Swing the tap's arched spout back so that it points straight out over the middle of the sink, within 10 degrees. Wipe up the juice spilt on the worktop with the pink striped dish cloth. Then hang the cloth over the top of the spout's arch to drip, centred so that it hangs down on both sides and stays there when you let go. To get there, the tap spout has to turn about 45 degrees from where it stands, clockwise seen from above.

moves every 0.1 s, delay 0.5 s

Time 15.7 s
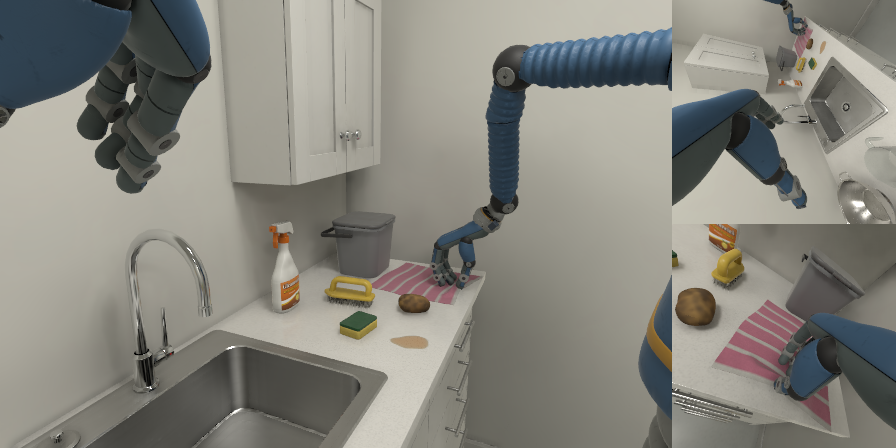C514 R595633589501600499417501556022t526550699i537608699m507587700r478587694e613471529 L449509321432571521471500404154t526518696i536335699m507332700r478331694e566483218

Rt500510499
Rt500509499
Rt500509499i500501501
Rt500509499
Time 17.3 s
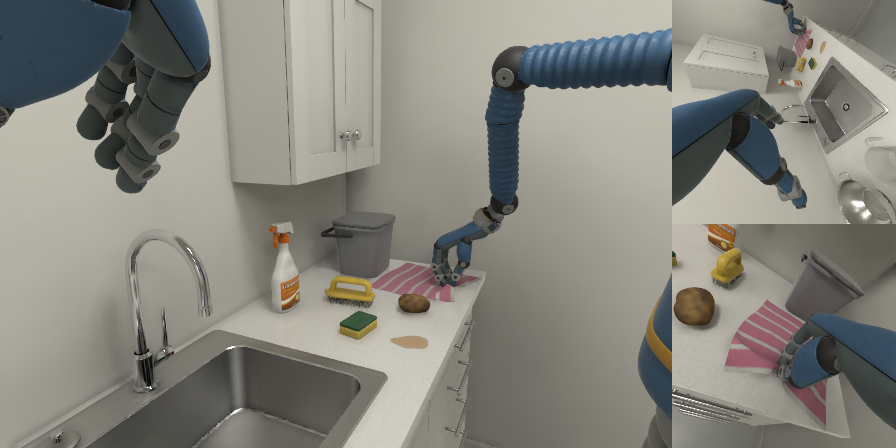C514 R595633589500600500417500556000t531575695i537600698m507580699r478588694e613472529 L449509321432571521471500404154t526518696i536335699m507332700r478331694e566484218

hold
hold
hold
hold
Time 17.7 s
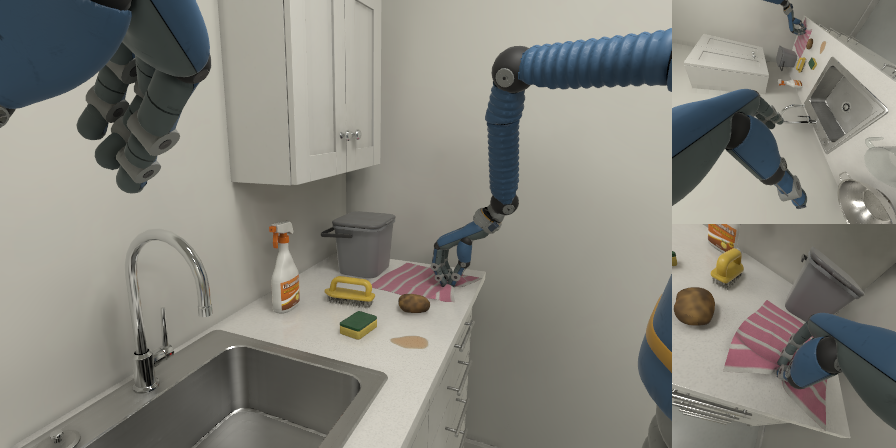C514 R595633589500600500417500556000t531575695i537600698m507580699r478588694e613472529 L449509321432571521471500404154t526518696i536335699m507332700r478331694e566484218

hold
hold
hold
hold
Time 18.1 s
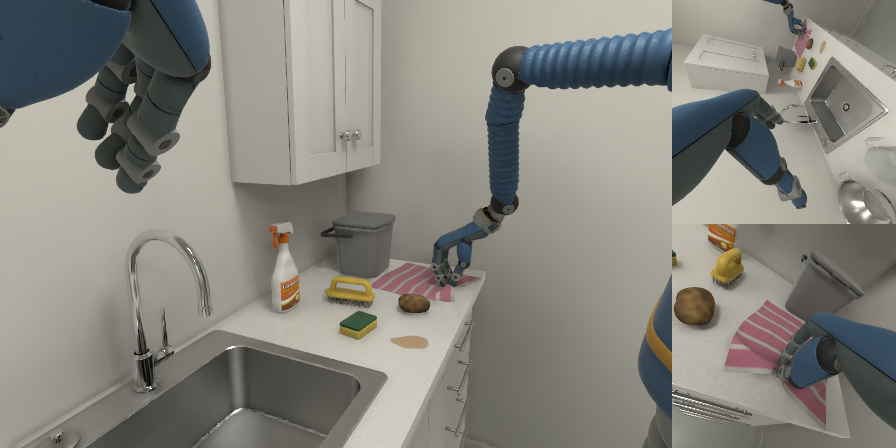C514 R595633589500600500417500556000t531575695i537600698m507580699r478588694e613472529 L449510321432571521471500404154t526518696i536335699m507332700r478331694e566484218

hold
hold
hold
hold
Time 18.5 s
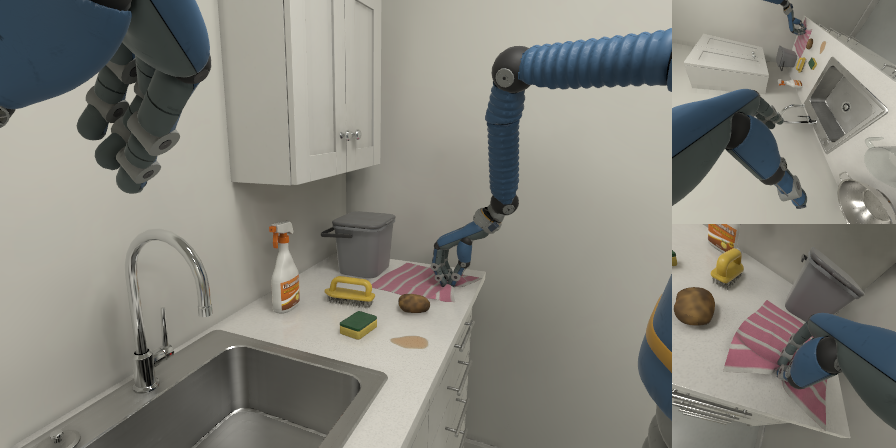C514 R595633589500600500417500556000t531575695i537600698m507580699r478588694e613472529 L449510321432571521471500404154t526518696i536335699m507332700r478331694e566484218

hold
hold
hold
hold
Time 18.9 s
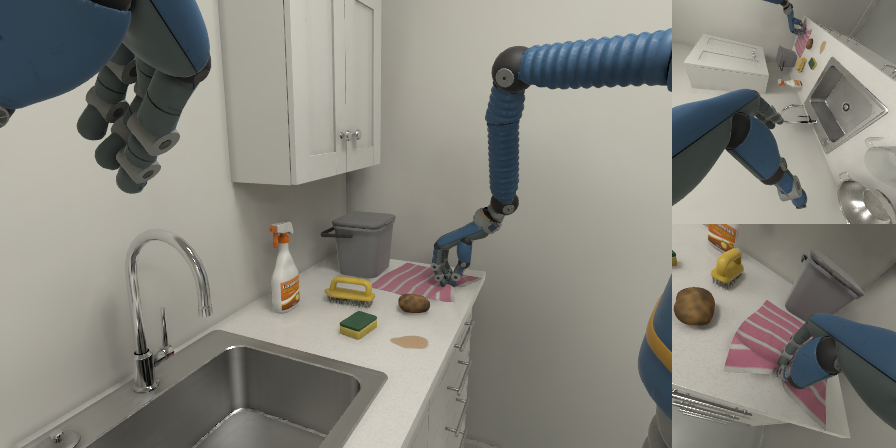C514 R595633589500600500417500556000t531576695i537600698m507580699r478588694e613472529 L449510321432571521471500404154t526518696i536335699m507332700r478331694e566484218

hold
hold
hold
hold
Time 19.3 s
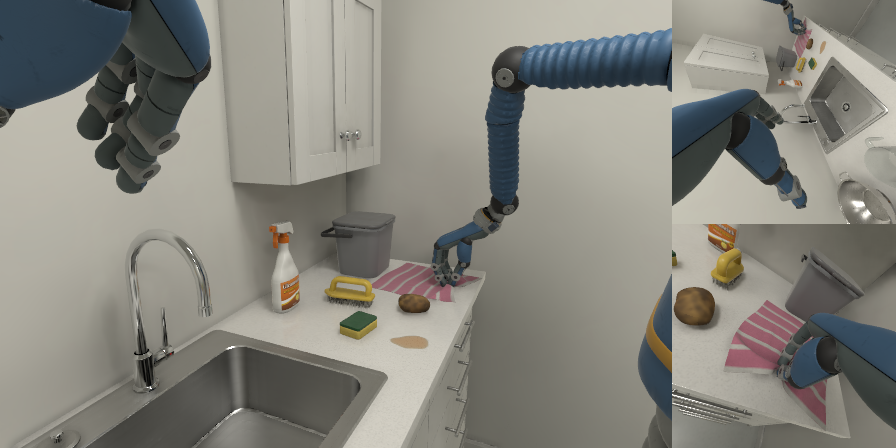C514 R595633589500600500417500556000t531576695i537600698m507580699r478588694e613472529 L449510321432571521471500404154t526518696i536335699m507332700r478331694e566484218

hold
hold
hold
hold
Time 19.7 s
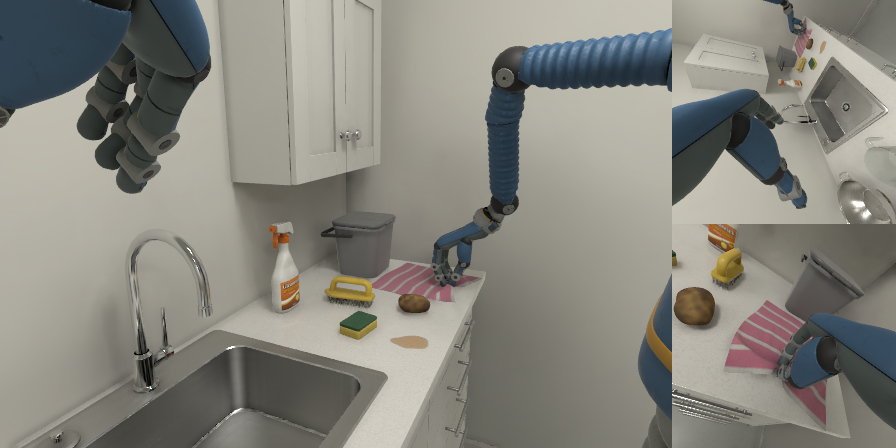C514 R595633589500600500417500556000t531576695i537600698m507580699r478588694e613472529 L449510321432571521471500404154t526518696i536335699m507332700r478331694e566484218

hold
R502494500
R501487501
R500474502
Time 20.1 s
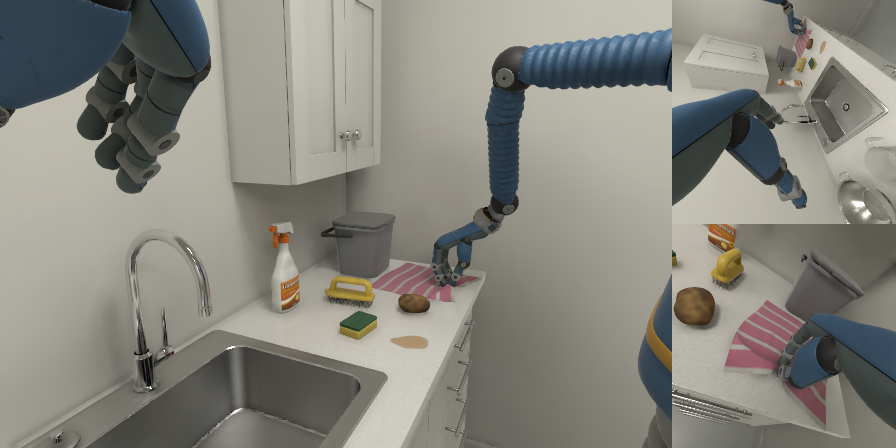C514 R595633589500600500417500556000t531576695i537600698m507580699r478588694e613472529 L449510321432571521471500404154t526518696i536335699m507332700r478331694e566484218

R498463502
R497451502
R496442503e503451492
R496434504e505444489
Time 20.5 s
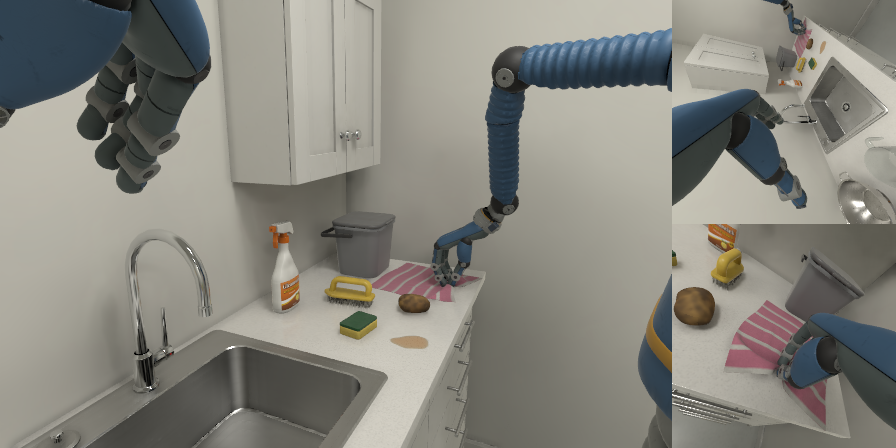C514 R595633589500600500417500556000t531576695i537600698m507580699r478588694e613471529 L449510321432571521471500404154t526518696i536335699m507332700r478331694e566484218

R496428504e508440487
R496425504e511438485
R496423504e515438484
R496423504e517440482
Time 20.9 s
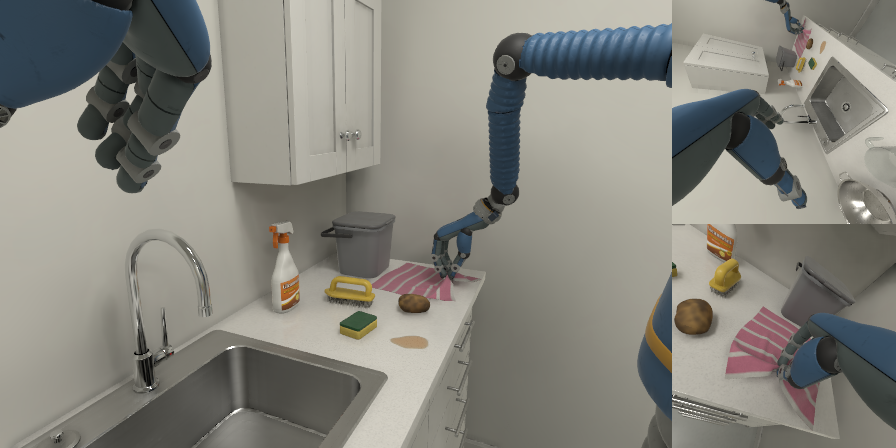C514 R594621590500600501417499556000t531576695i537600698m507580699r478588694e614458527 L449509322432571520471500404154t526518696i536335699m507332700r478331694e566484218

R496423504e519442480
R496423505e519445478
R496422505e518449476
R496422505
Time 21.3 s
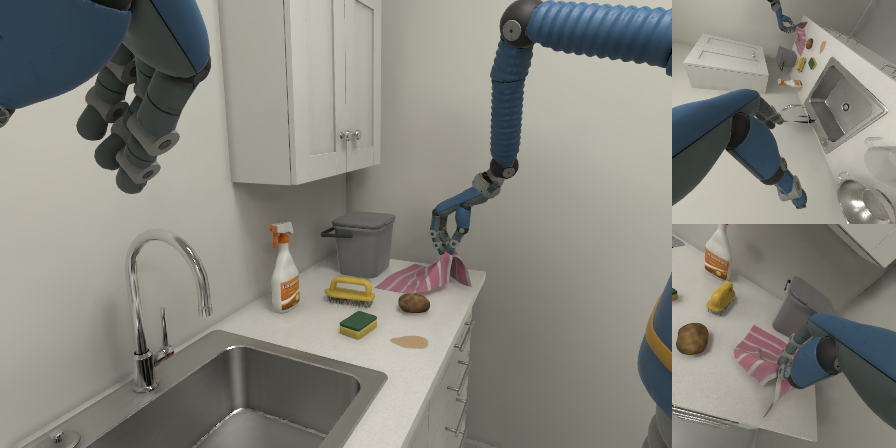C514 R592599591499600501417499556000t531576695i537601698m507580699r478588694e616438522 L449510321432571520471500404154t526518696i536335699m507332700r478331694e566484218

R495422503
R492424497499499500500
R488427488499498500500
R482439472499497499500
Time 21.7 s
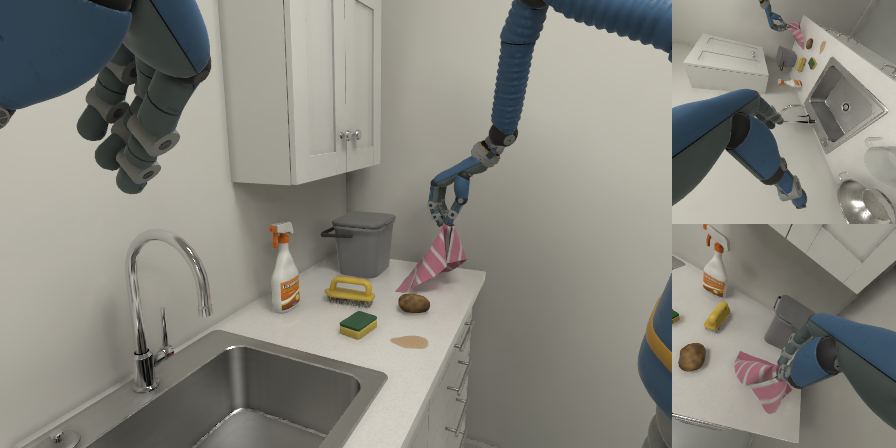C514 R590575592500600501417499556000t531576695i537601698m507580699r478588694e623419515 L449510321432571520471500404154t526518696i536335699m507332700r478331694e566484218

R477453457499496499500
R472473443499495499500
R470489436500494500500
R470500432499493500500
